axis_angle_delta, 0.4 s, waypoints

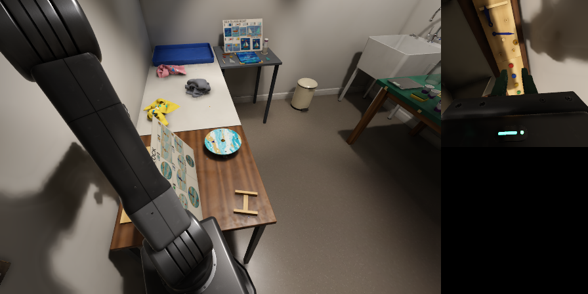R 500 112 188, 12 18 -98, 39 90 22, 26. Base. Camera -96 -32 775, 62 -28 -73, -41 -91 0

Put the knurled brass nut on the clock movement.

position: -0.8 4.8 -11.6; rotation: 0.02 0.03 1.00 17.3
base: 0.0 0.0 0.0
